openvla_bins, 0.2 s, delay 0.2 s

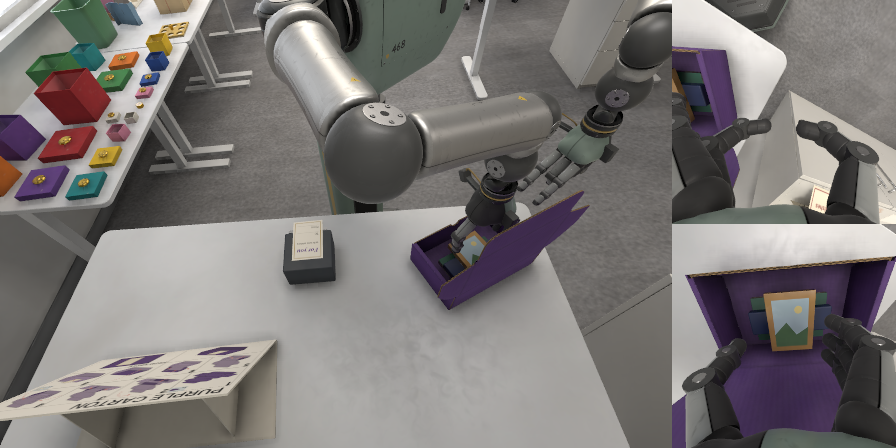R 309 27 726, 12 57 81, 89 -43 17, 90, tips 0 -55 145, 23 53 147, 0 53 147, -23 54 147. L 521 -101 763, 11 57 81, 90 -41 17, 26, tips 0 22 129, 23 -102 129, 0 -21 130, -23 -102 129. Base. Camera 1566, -11 -57 -81

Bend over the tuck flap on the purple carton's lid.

128 128 128 128 128 128 183 128 128 128 128 128 128 128 128 128 128 128 128 128 128 128 128 128 128 188 128 155 137 128 142 137 128 103 137 128 140 136 128 128 128
